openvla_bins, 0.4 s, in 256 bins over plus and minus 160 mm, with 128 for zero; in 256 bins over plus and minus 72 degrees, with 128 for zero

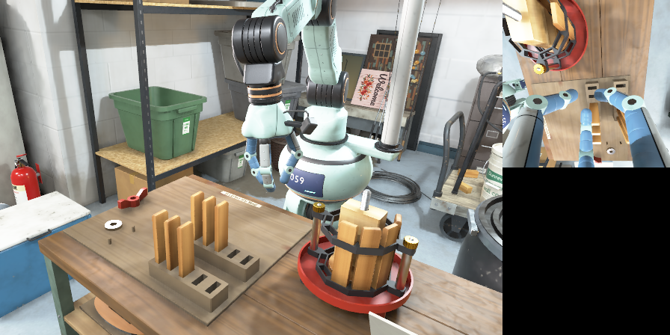R 40 22 702, 10 93 37, -95 20 -25, 29, tips 0 -23 146, 19 11 147, -20 11 146. Base. Camera 549, 4 -92 -39

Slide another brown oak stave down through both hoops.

66 135 173 132 186 155 53 128 128 128 128 128 128 128 128 128 128 128 128
